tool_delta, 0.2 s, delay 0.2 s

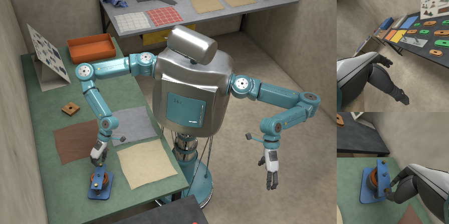R -295 1381 926, 0 100 0, -64 0 -77, 9, tips 16 29 123, 16 63 125, 6 44 74. L 448 1179 742, 0 100 0, -16 0 99, 96, tips 15 12 123, 21 -106 124, 4 -106 125. Base. Camera 1512, 2 73 68, 100 -3 0

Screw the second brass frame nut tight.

R499500514500500500494t500507498i501493498m501500499 L500500500 B500500500
